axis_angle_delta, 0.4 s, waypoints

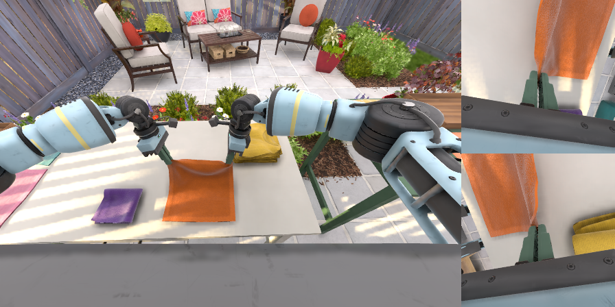R 503 5 896, -17 24 -96, 99 0 -17, 3. L 502 229 894, -17 -24 -96, -99 2 17, 5. Base. Head 0 52. Camera 160 0 1363, 62 0 -78, 0 -100 0

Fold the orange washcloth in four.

right position: -1.4 -0.4 0.4; rotation: 0.00 -1.00 0.00 2.8; gripper: 0.4
left position: -1.5 0.0 0.5; rotation: 0.00 -1.00 -0.01 2.7; gripper: 0.4
base: 0.0 0.0 0.0
head: 0.1 0.0
